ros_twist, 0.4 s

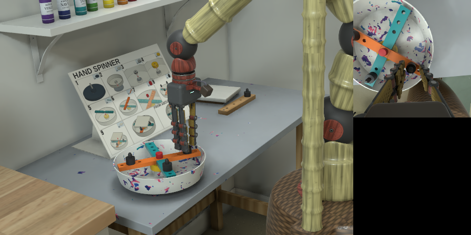R 400 164 104, 2 1 -100, 10 -100 -1, 36. Base. Camera -615 1110 703, 70 -63 -35, -69 -72 -8

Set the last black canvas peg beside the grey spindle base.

twist: {linear: {x: 0.025, y: -0.057, z: 0.083}, angular: {x: 0.00, y: -0.03, z: 0.01}}
gripper: {position: 0.036}
cmd_vel: {linear: {x: 0.000, y: 0.000}, angular: {z: 0.000}}
